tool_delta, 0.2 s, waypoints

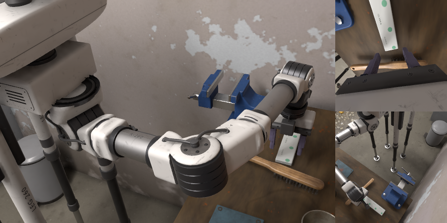R 264 654 690, 0 100 0, 89 0 -45, 62. Camera 714, -6 59 81, 100 10 0

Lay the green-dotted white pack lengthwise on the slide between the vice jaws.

R500500533500500500500
